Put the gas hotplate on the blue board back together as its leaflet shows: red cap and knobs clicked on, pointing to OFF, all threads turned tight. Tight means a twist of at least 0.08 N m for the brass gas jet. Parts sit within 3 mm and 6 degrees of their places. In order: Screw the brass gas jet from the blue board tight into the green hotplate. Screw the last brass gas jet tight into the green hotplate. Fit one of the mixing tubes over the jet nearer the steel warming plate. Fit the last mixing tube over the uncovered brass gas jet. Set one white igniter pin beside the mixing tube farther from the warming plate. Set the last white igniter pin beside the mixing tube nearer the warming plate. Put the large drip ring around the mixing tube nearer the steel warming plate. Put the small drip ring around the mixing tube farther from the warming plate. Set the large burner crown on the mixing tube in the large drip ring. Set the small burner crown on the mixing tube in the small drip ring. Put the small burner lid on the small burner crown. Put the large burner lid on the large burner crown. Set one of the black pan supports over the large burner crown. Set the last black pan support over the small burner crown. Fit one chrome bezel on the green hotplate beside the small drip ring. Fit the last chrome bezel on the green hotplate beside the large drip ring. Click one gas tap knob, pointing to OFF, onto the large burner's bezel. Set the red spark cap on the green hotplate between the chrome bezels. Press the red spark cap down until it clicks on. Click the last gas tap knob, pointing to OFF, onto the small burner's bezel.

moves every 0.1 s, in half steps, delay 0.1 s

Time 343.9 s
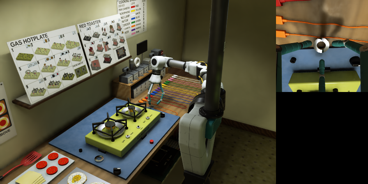C526 R523716646488598481544488411059t500464699i531518699m469518699e597639598

R498516496t500504499i495497499m506497499
R496532495499500502500t500502500i499499500m502499500
R495540494t500504500i496498500m504498500
R496538492t500499501i502501501m498501501
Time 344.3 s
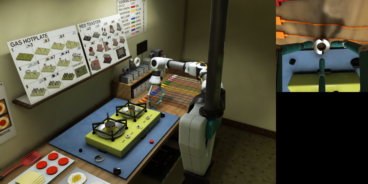C526 R523719646488597481544488411052t500467699i528516699m472516699e597640598

R498526492
R498512492502500501500t500498500
hold
Rt500504500i497498500m503498500
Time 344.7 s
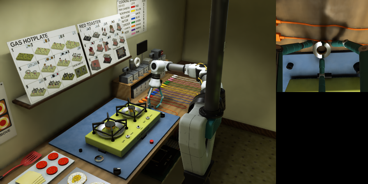C526 R522723646488597481544488411055t500466699i529517700m471517700e597642598

Rt500505500i496497500m505497500
Rt500505500i496497500
Rt500505500i495497500m505497500
Rt500505500i495498500m505497500
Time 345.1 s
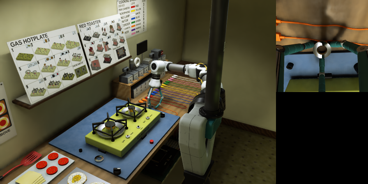C526 R522723646487597481544488411044t500472700i525514700m476514700e597642598

Rt500502499i498499499m503498499
Rt500506498i492496497m508495497
hold
Ri493496498m507496498
Rt500505499
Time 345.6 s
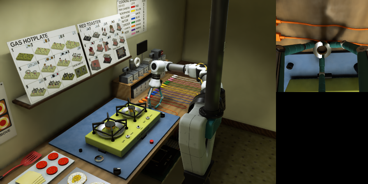C526 R522723646487597481544488411042t500472699i524514699m476513699e597642598

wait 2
R501470498
R501438498
R499400497500502500500
R500374493
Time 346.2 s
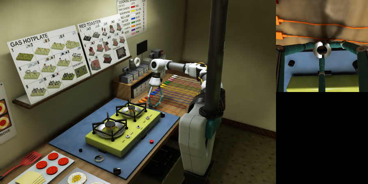C526 R522717646487597481544488411042t500472699i524514699m476513699e597640598

R499360480501504498500
R496358463502504497500
R491372435505508493500
R486390408506510492500
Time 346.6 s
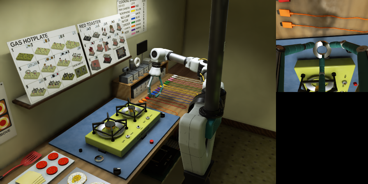C526 R522696642488598482542489410042t500472699i524514699m476513699e600634597

R481422383508514491500
R480448364510514490500e533486494
R478472353510516490500e529490493
R475486349510516490500i494495499m508496498
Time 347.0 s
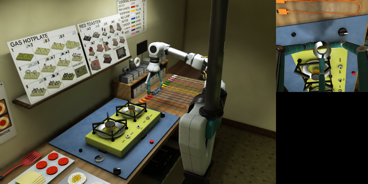C526 R519686624492599489534492406042t500472699i524514699m476513699e605632596

R475494346510518490500
R475500346510518490500
R475508349511516491500
R478524356511516491500
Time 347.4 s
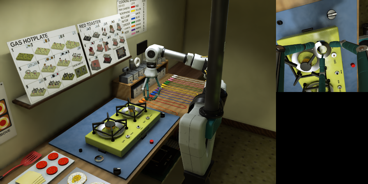C526 R516686604496600495526496404042t500472699i525513700m477514699e605631596

R481556380507512493500
R488582409506510495500
R493584444502506497500
R497570469i492497498m506495498e497512501
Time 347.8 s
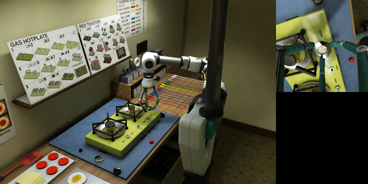C526 R513697585500600500519500402042t500472699i525513700m477514699e600633597

R499542487
hold
hold
hold
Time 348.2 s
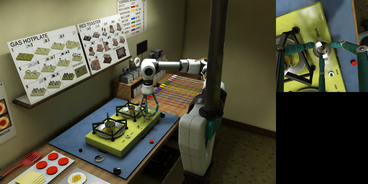C526 R513702584500600500519500402042t500472699i524514699m476513699e600634597

hold
R501506498
R501516498502500501500i494495498
R501522498
R501522498
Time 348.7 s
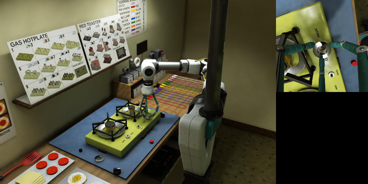C526 R513704584500600500519500402042t500472699i524514699m476513699e601634597

R499522497
R499520497
R499514497
hold
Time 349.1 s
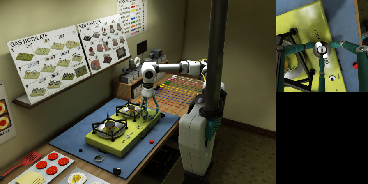C526 R513707584500600501519501402042t500472699i525514699m476513699e601635597

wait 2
Rt500503499i497498499m504498499
Rt500501500i500500501m500500501
Rt500499500i501501500m499501500
Rt500498500i502501500m498501500
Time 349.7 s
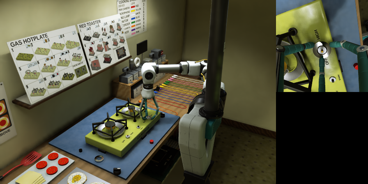C526 R513708584500600501519501402043t500472699i525514699m476513699e601635597

Rt500498500i502501500m498501500
Rt500497500i503502500m497502500
Rt500496500i506504500m494504500
Rm493504500
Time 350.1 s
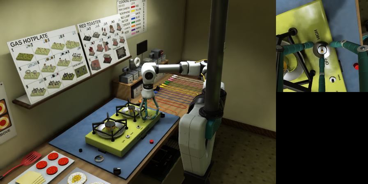C526 R513708584500600500519501402049t500468699i527515699m474515699e601635597

Rt500498500i505504501m494504501
Ri504503501m495503501
hold
Ri499499500
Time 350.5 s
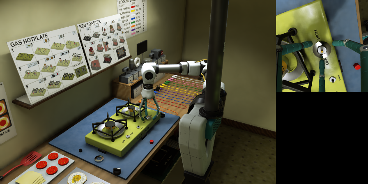C526 R513708584500600500519501402059t500466699i533519700m469518699e601635597

Ri497498500
Rm498501501
hold
hold
R501474496t500498500i501500500m497502501
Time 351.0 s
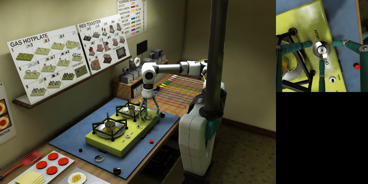C526 R513708584499600500519501402058t500466699i531518700m469518699e601635597

R497446493
R485412480503498499500m499501500
R472394463503494499500m502499499
R450402439501488498500
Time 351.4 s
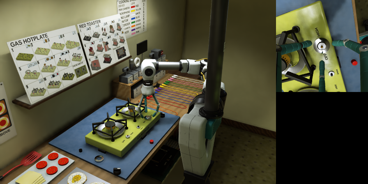C526 R512700583499600501519501402061t500464699i531518700m466520700e600634597

R430424418500484500500e409472508
R417452402498482499500e392476505
R409474393500480500500e381480500
R408488390500480500500e374484493
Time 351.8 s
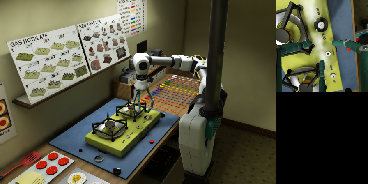C526 R500688569500600501528501404060t500464699i531518700m468519699e582629598

R408496387500478500500e371488486
R408498387500478500500e373490480
R408498387500478500500e373490473
R406498389499478502500
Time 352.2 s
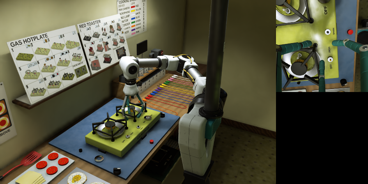C526 R485688553500600501539501408060t500464699i531518700m468519699e561626596

R406498389499478502500
R406498389499478502500
R405498388500478500500
R406500386500478500500
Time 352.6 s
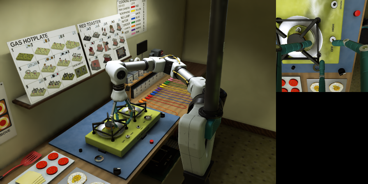C526 R470688536500600501550501413060t500464699i531518700m468519699e540625588

R406502386500480500500
R408514390499480502500
R412530395499480502500
R423560408499482502500
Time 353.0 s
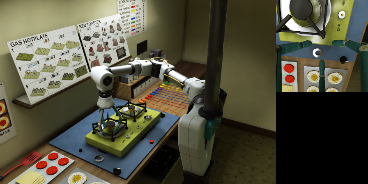C526 R458689521501600501558500418060t500464699i531518700m468519699e526625579

R437586422499484502500
R455606445
R473614465499494502500
R486600481e490546490
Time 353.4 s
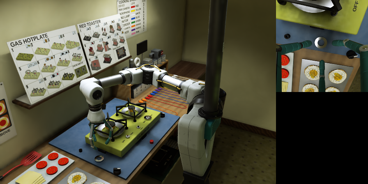C526 R447705509501600500564500424060t500464699i531518700m468519699e513633568

R497576491e495534494
R501544496
hold
hold
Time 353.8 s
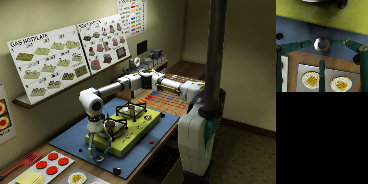C526 R447714508500600500565500424060t500464699i531518700m468519699e512637568

hold
hold
hold
R501516498
R501534498
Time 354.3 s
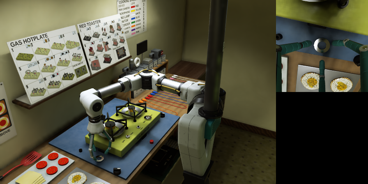C526 R447715508500600500565500424060t500464699i531518700m468519699e512637568

R503546499
R501542498
R502528497
hold
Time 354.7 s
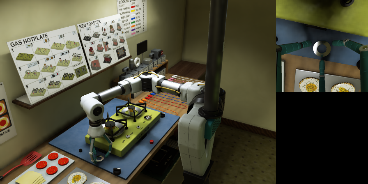C526 R447721508500600500565500424060t500464699i531518700m468519699e513640568

hold
Rt500502500i497499500m502499500
Rt500505500i495498500m504498500
Rm504498500
Rt500505500i495498500m504497500
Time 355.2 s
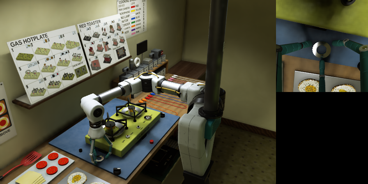C526 R447722508500600500565500424057t500466699i531517700m470518699e513641568

Rt500505500i495497500m504497500
Rt500505500m504497500
Rt500505500i495497500m504498500
Rt500505500i495497500m504498500
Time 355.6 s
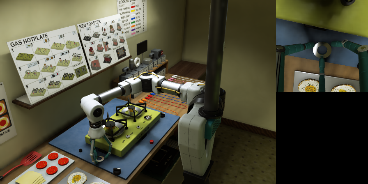C526 R447722508500600500565500424046t500472699i528516700m474515699e512641568

Rt500499500m500501500
Rt500502499i497498499m502498499
Rt500506498i491495497m508495497
Rm508495498
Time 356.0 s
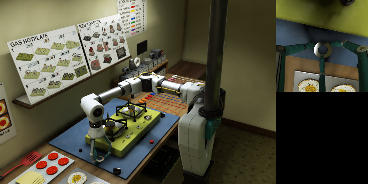C526 R447722508500600500565500424044t500474699i527515700m475514699e512641568

hold
hold
Ri493496499
hold
R500500500
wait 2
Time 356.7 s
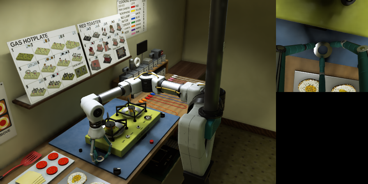C526 R447722508500600500565500424043t500475699i526515699m476514699e513641568

hold
R499476497
R499448497
R499410497
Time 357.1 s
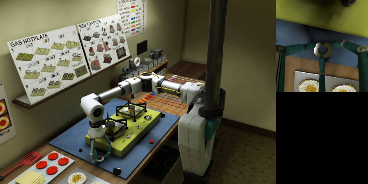C526 R447720509500600500565500424042t500475699i526515700m476514699e513640568

R504382498
R512368504500504500500
R524366514500508500500i493495498m508497498
R543376530500516500500
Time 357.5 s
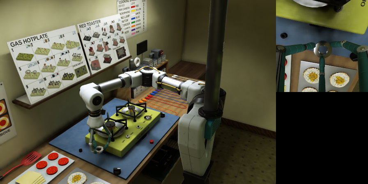C526 R448702509500600500564500423042t500475699i526515700m476514699e514631569

R563394546500526500500
R584422561501534498500
R598448573501540498500
R606470578501542498500
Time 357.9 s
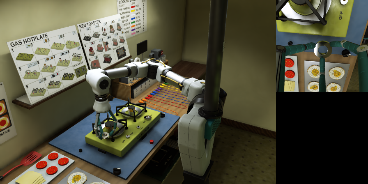C526 R459688518499600500551500414042t500475699i526514700m477515699e524624578

R611488582501544498500
R610508581501544498500
R604530574501542498500
R583560560500534500500
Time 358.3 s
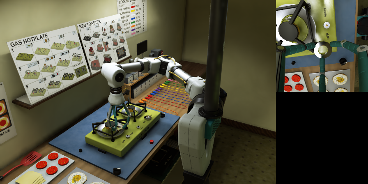C526 R474687530499600500532501405042t500475699i526514700m477515699e538624587

R561582542498526499500e578538535
R535582524
R518566510i492497498m507495498
R507540500501502498500
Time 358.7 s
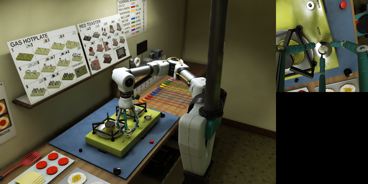C526 R483700537500600500519500402042t500475699i526515700m476515699e552631593

R502518497
hold
hold
hold
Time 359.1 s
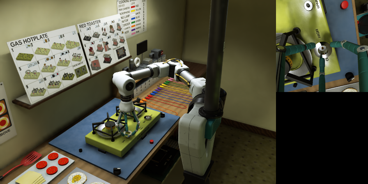C526 R483703537500600500518500402042t500475699i526515699m476514699e551632593

R499506497
R499514497
R499520497
R499520497
R499518497
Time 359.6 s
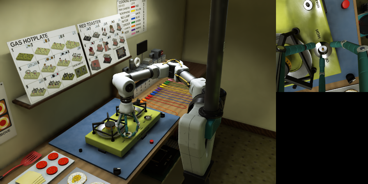C526 R483705537500600500518500402042t500475699i526515699m476514699e551633593

R499518497i493495498m508497498
R499514497
hold
hold
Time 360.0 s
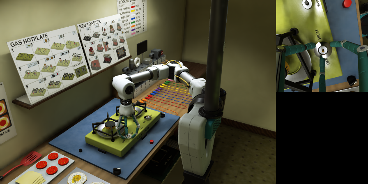C526 R483708537500600500518500402042t500475699i526514699m477515699e551634593

hold
Rt500503499i496498499m504498499
Rt500501500i500500501m500500501
Rt500499500i501501500m499500500
Rt500498500i502501500m498501500
Rt500498500i502501500m498501500
Rt500497500i503502500m497502500
Rt500494500i506504500m494503500
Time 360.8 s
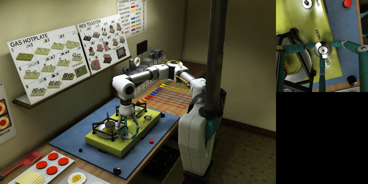C526 R483708537500600500518500402047t500472699i528515699m475516699e551634593

Rt500494500i506504500m493503500
Ri505504500m494503500
Rm495502501
Ri501501501m497501501
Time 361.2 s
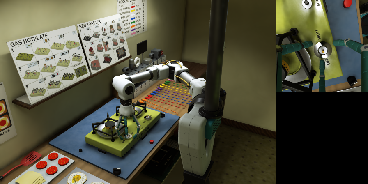C526 R483708537500600500518500402060t500466699i534520699m469518699e551634593

Ri499499501m499500501
Ri496497500m501499500
Rt500502500i497498499m503498500
Rt500506499i493496498m508495499
hold
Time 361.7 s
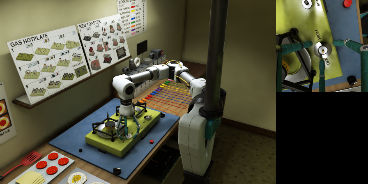C526 R483708537500600500518500402058t500467699i533519699m469518699e551634593

Rt500497501i498499501m498501501
R500486493i502501501
R498466482500502500500m493504501
R492456455500506500500i501501500
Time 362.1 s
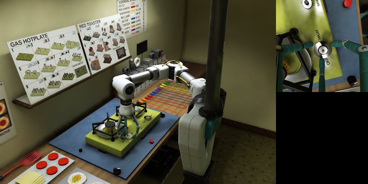C526 R483708537500600500518500402054t500467700i529517699m472516700e551634593

R484460418500510500500m499500500
R476476386500514500500m501499500
R471488366500516500500
R470494357500516500500t500506500i496497500m505498500e388492437
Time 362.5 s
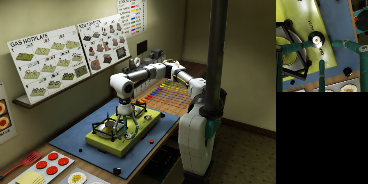C526 R481702525500600500513500401057t500466700i530518699m469517700e539632588

R471496356500516500500t500512500i491494500m509495500e390490431
R471498356500518500500t500513500i490494500m511494500
R472500357500518500500t500506500i496498500m505497500
R473512367500518500500t500503500i496498500m505497500
